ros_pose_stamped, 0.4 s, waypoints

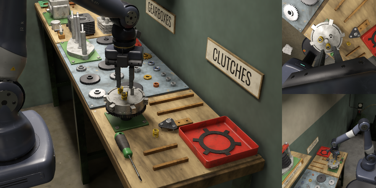R 431 76 154, -1 -1 -100, 87 -49 0, 28. Base. Camera 83 -880 715, 33 79 -51, 92 -39 0
pose: {position: {x: 0.4310, y: 0.0756, z: 0.1537}, orientation: {x: 0.863, y: 0.504, z: -0.006, w: 0.001}}
gripper: {position: 0.0280}
base: {forward: 0.0000, left: 0.0000, turn_left: 0.000}

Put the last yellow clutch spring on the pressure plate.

pose: {position: {x: 0.4703, y: 0.0125, z: 0.1460}, orientation: {x: 0.977, y: 0.212, z: -0.006, w: 0.000}}
base: {forward: 0.0001, left: -0.0001, turn_left: 0.000}
